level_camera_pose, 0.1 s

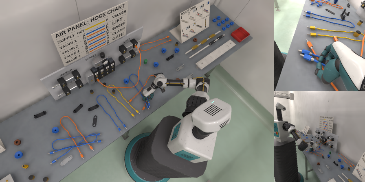R 254 1433 595, 12 93 -35, -95 0 -31, 0, tips 18 39 106, 19 55 106, 7 45 63, -10 42 56, -22 42 51. Base. Camera 2301, 10 90 43, 99 -11 0
R563858399512593465405500469000t500500500i500500500m500500500r500500500l500500500 B500500500

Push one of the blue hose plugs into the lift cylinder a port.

R564858398512593465405500469000t502513492i502489494r500502499l500500499
